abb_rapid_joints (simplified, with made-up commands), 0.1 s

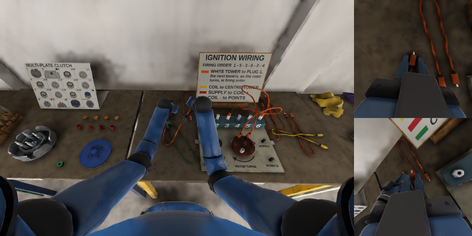R joints -14 20 108 -5 -86 44, 648 -88 132, 67 9 -74, -36 -83 -43, 13. L joints -16 31 70 3 -64 -4, 726 21 12, 57 -21 -79, -34 -94 0, 25. Torso joints 618. Base. Head 0 52. Camera 105 0 711, 62 0 -79, 0 -100 0
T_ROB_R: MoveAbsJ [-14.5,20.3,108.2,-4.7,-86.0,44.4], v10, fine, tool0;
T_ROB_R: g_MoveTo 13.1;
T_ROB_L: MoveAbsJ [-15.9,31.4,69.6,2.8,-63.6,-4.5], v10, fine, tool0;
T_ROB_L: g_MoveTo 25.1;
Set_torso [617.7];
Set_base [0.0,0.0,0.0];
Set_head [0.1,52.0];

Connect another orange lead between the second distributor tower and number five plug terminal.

T_ROB_R: MoveAbsJ [-14.5,20.3,108.1,-4.7,-86.0,44.4], v10, fine, tool0;
T_ROB_R: g_MoveTo 0.5;
T_ROB_L: MoveAbsJ [-15.9,31.5,69.3,2.9,-63.7,-4.5], v20, fine, tool0;
Set_base [-0.1,-0.1,0.0];
